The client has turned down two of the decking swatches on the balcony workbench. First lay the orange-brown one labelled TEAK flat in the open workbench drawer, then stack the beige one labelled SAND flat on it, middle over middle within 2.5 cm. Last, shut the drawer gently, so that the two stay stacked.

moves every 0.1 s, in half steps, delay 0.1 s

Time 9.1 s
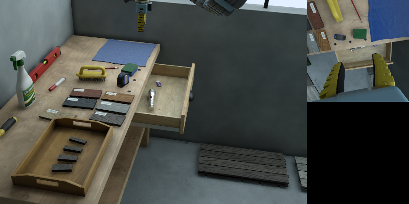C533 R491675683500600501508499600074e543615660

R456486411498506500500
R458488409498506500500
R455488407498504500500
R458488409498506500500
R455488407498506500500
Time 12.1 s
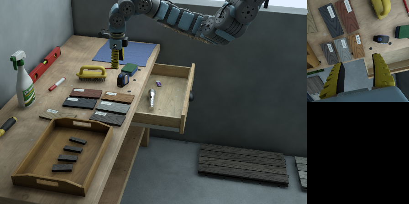C533 R465700628500600500519500598074e521642634

R500542500e498544500
R500544500e498546500
R500544500e500546500
R500546500e500546500
R500542500e500542500
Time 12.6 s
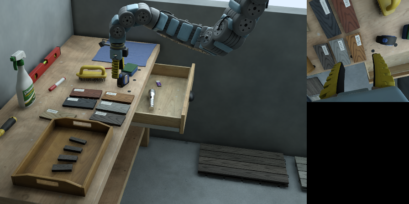C533 R465711628500600500519500598074e521652634

R502544500e500542500
R500542500e500544500
R500542500e498544500
R500544500e498544500
R500542500e498542498
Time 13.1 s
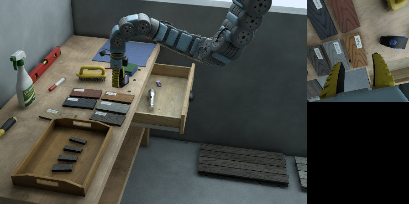C533 R465724628500600500519500598074e521667634

R500532500e498538500
R500522500e498526502
R500514500e496516501
hold
hold
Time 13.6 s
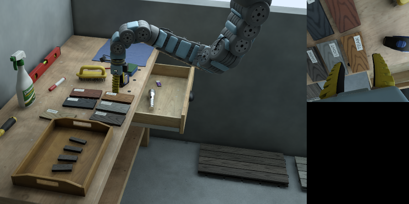C533 R465730628500600500519500598074e521673634

hold
hold
R500524498
R498546498500502500500
R500552498
R498544498
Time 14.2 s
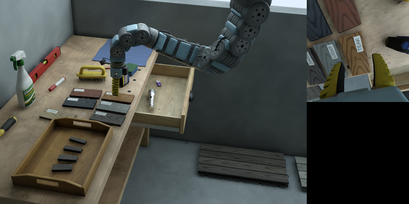C533 R465736628501600500520500598074e521678633

R498538498
R500530500
R502516500
Re500514502
hold
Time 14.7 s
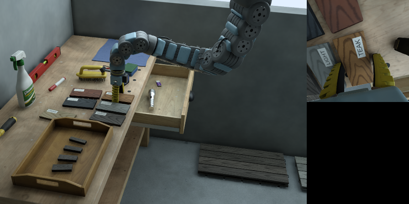C533 R465744628500600500520500598075e522681632

hold
R500502500500500498460
R500502500500500498460
R500502500502500500460
R502504502502500500490
